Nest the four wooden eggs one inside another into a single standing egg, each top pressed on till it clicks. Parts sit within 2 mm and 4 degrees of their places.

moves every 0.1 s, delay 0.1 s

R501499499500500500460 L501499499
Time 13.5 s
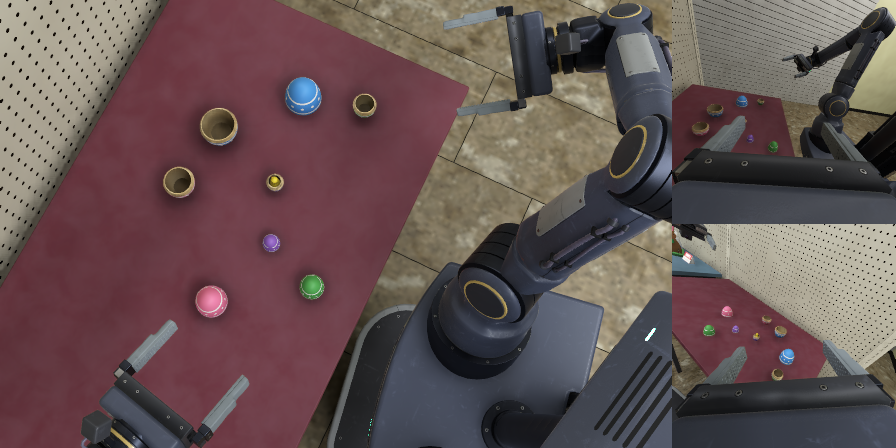C577 R540755368404527492481459589110e585692311 L460747269561523576580482442110e485703185

R496502496500500499460
R489507491500500499460
R479513483499499497460
R470518477498498495462
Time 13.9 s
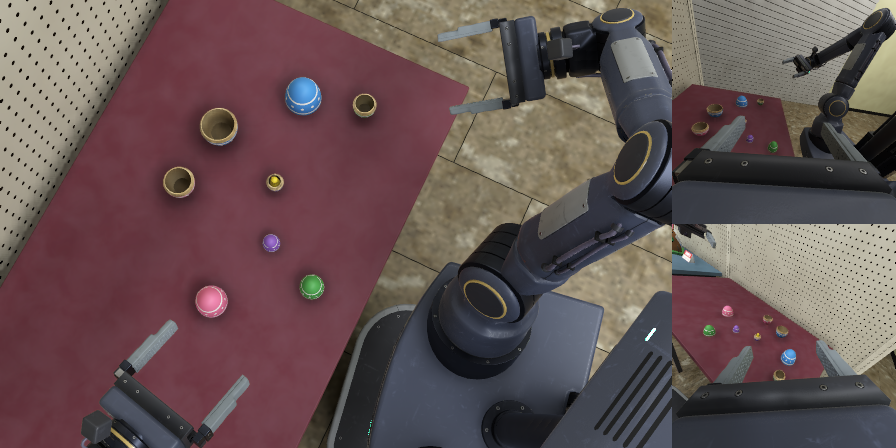C577 R534759363405530491479461590071e586692309 L460746269561523576579482442110e486703185

R464522472497498493500
R462525470496498491500
R462525470496498490500
R461525470496498489500
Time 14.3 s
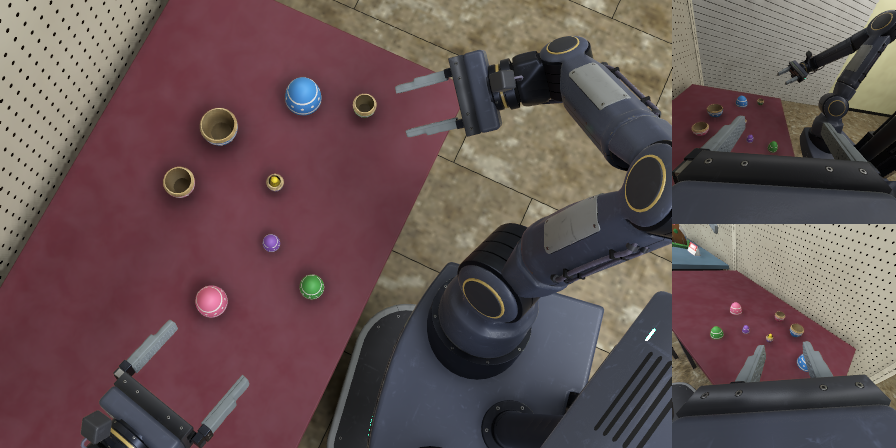C577 R519768353409539487473468591053e589692305 L460746269561523576580482442110e486703185

R461525470495497489500
R461526469495497488500
R462525470495497488500
R461525469495497488500
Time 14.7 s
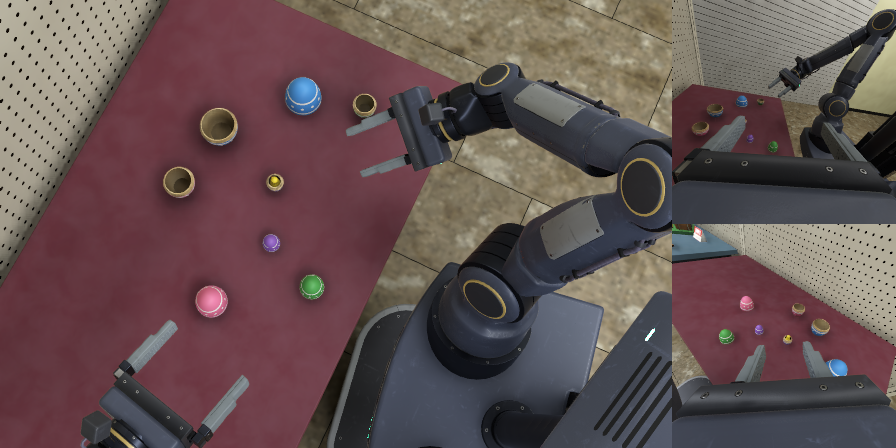C577 R503779340417553480465479591053e586692310 L460747269561523576580482442110e486703185

R461525469495497489500
R461525469496498489500
R462525470496498490500
R461526470496498491500
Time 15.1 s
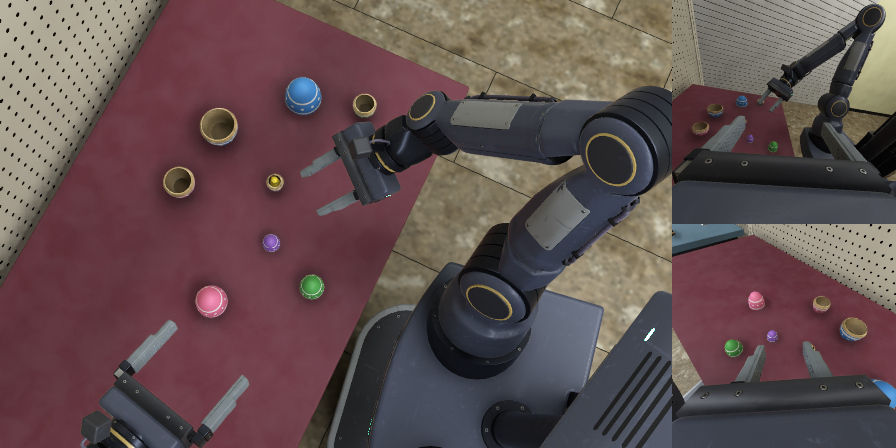C577 R487790328428564473459491591053e574692322 L460747269561523576580482442110e486703185

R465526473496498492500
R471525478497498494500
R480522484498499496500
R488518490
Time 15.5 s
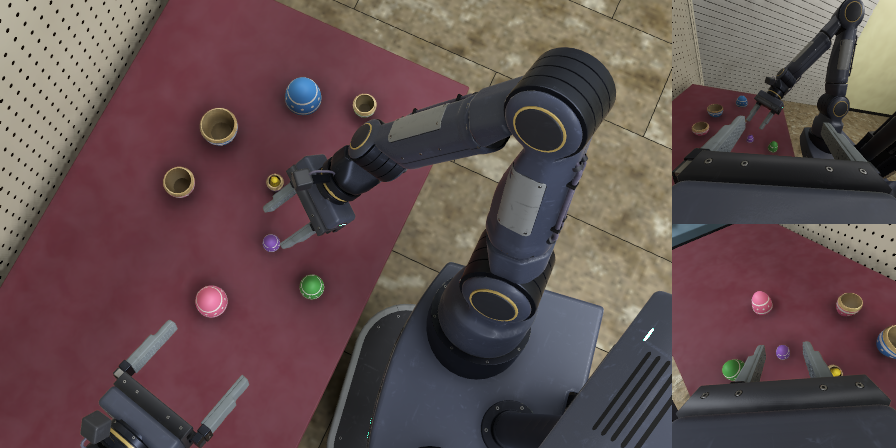C577 R474800319435569468456499590053e556694332 L460747269561523576580482442110e486703185

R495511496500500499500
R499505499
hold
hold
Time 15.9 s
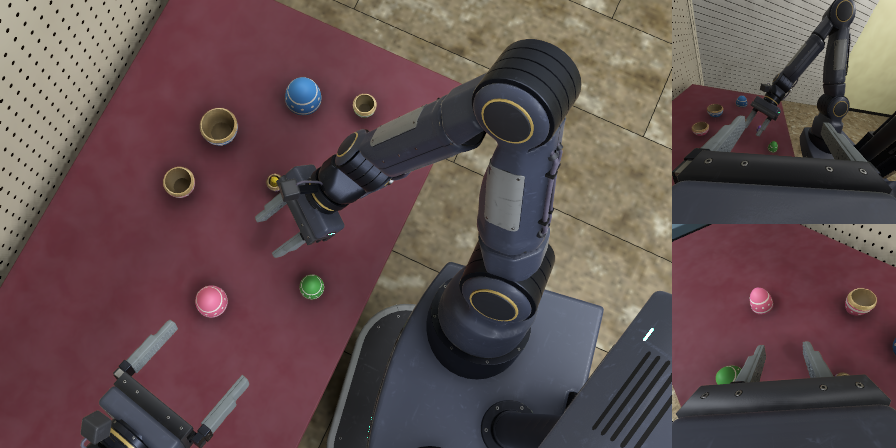C577 R473804318436570468456500590053e551696333 L460746269561523576580482442110e486703185

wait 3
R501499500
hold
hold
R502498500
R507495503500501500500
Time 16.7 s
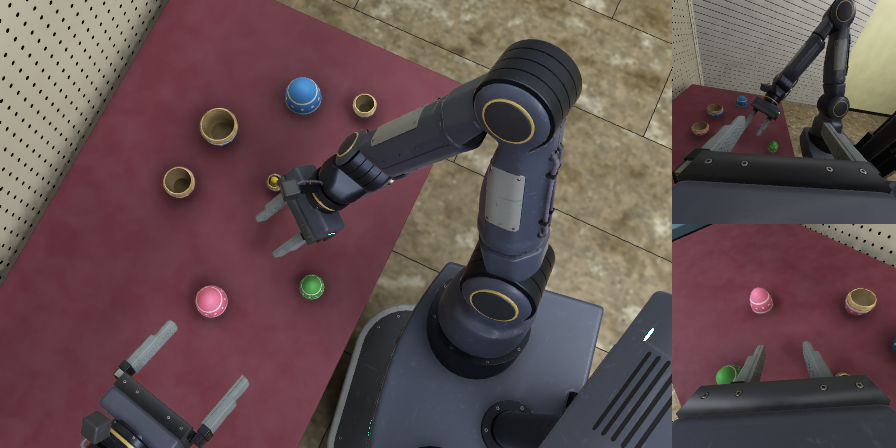C577 R473803318436570468456500590053e552696333 L460747269561523576579482442110e486703185

R513491507500503500500
R523492514500505500500
R532496518500507500500
R534500520500508500500 L501500500
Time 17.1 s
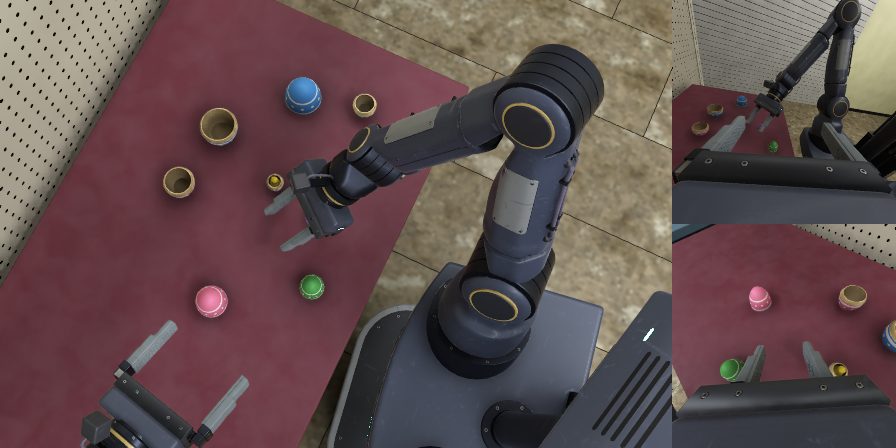C577 R480801322434570472461500592053e561693330 L460746269561523576579482442110e486703185

R529503517500507500500
R521506512500505500500
R513507507
R506505503
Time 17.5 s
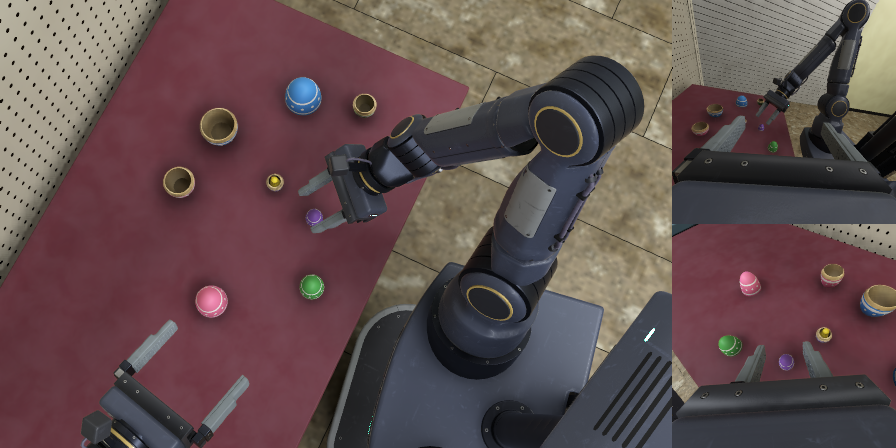C577 R490802328432569478469500595053e565693328 L460747269561523576579482442110e486703185

R502502501
hold
hold
R497506498
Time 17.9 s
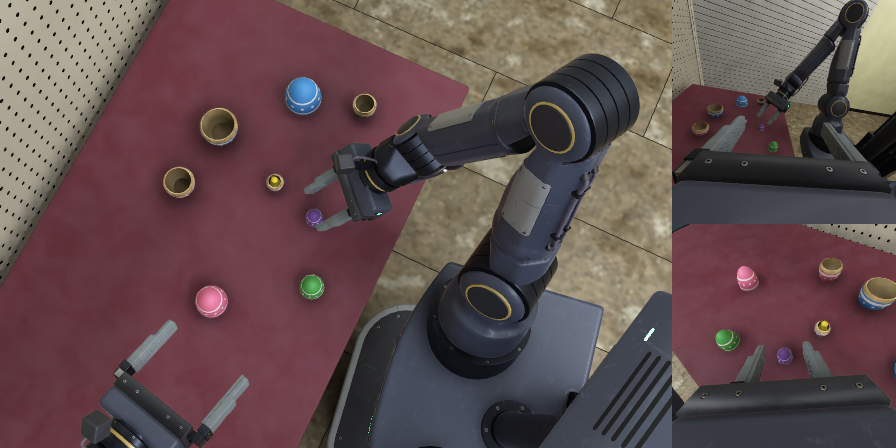C577 R491803329432570478469500595053e565693328 L460747269561523576579482442110e486703185

R493512496500500500491
R495516497
R498516499
R501513499
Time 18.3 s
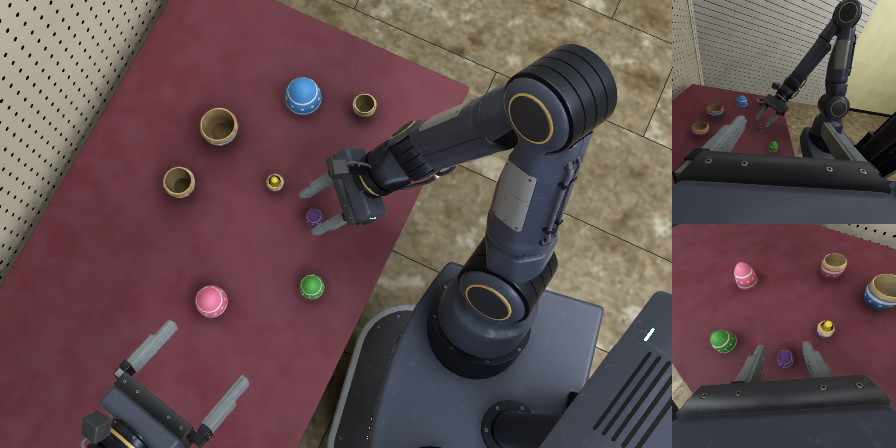C577 R489808328432570477469500595053e556695334 L460747269561523576580482442110e486703185

R501508499
R501504499
hold
hold
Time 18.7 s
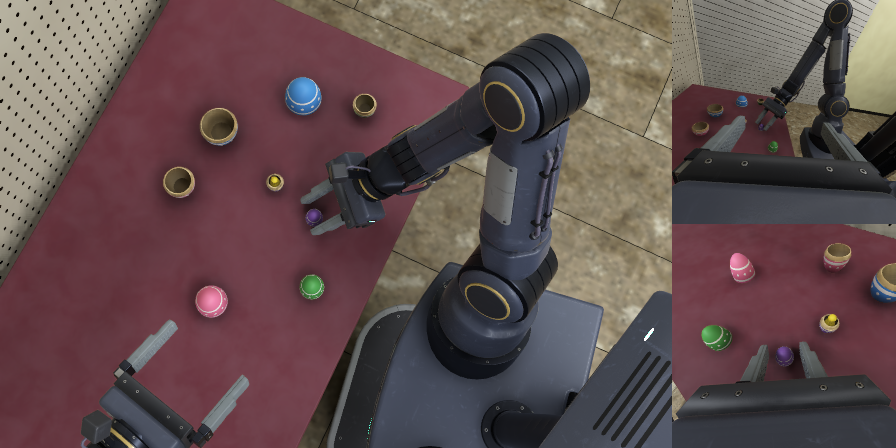C577 R489812328432570477469500595044e553697336 L460747269561523576580482442110e486703185

R501499500500501500460
R501499500500501500460
R501499499500500500460
hold
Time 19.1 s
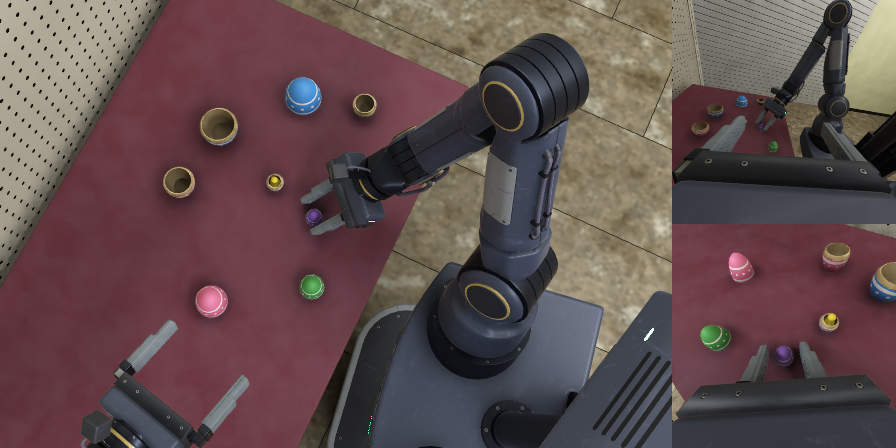C577 R489812328432570478470500595044e554697336 L460747269561523576579482442110e486703185

R501499499500500500460
hold
hold
hold
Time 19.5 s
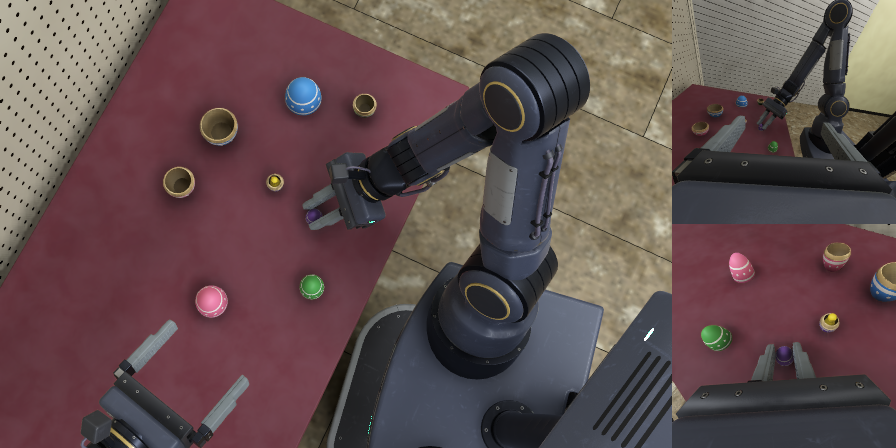C577 R489812328432570478469500595025e554697336 L460747269561523576579482442110e486703185

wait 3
R500490500
R498480502500502501500
R493469505500504501500
R487465510500505500500
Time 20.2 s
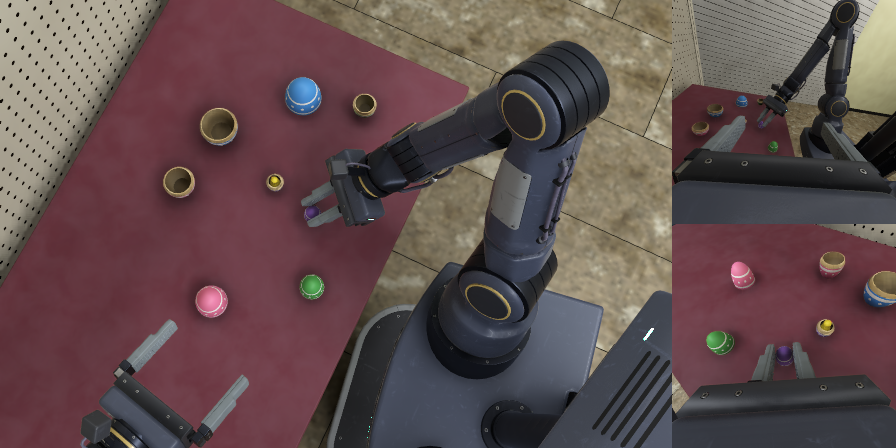C577 R488805329431569480472500596025e561694331 L460747269561523576579482442110e486703185

R475470517500506500500
R466482523500507500500
R464494524500506500500
R469500521500505500500
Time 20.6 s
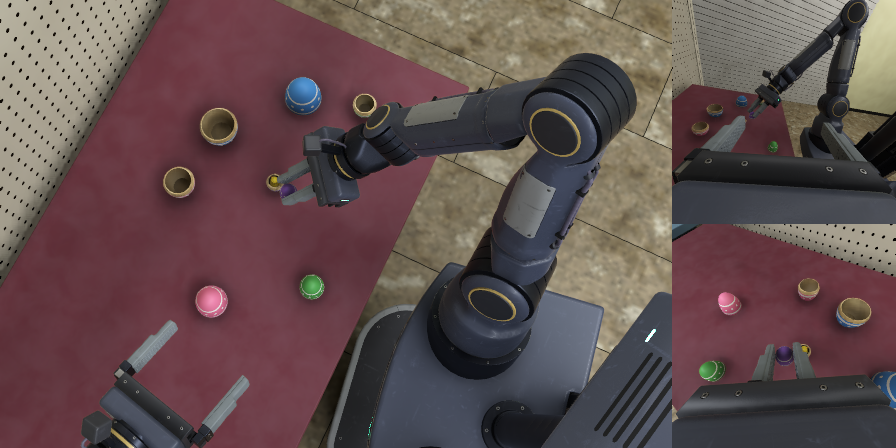C577 R475797337430570486480500598025e561694330 L460747269561523576580482442110e485703185

R480505514
R489507508500502500500
R496505504
hold
